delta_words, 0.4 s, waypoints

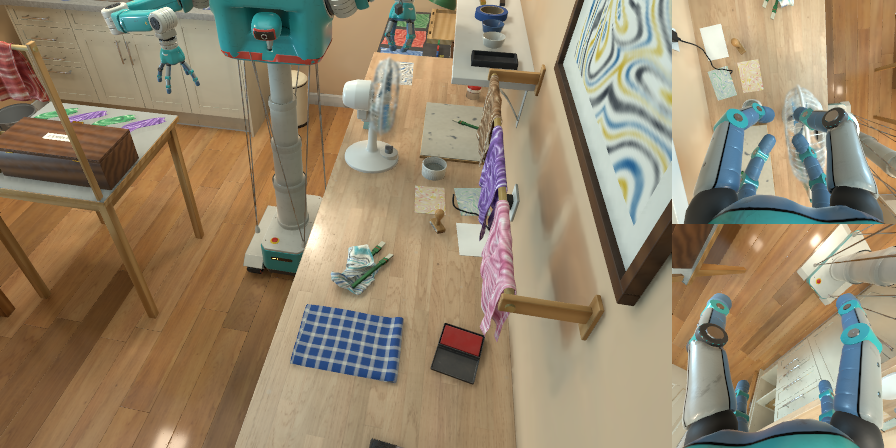R -569 804 1598, 0 100 -1, 98 0 -22, 126, tips 0 -73 123, 72 0 123, 0 72 123, -72 0 123. L 192 623 1454, -8 94 -34, -87 -23 -43, 32, tips 0 23 123, 23 0 123, 0 -23 123, -22 0 123. Base. Camera 2011, 0 69 73, 100 1 0

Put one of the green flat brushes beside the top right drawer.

R near 1 tipaway 0i500500500m500500500r500500500 L near 1 tipaway 0 open 1t500500500i501500500m500500500r500500500 B396500500
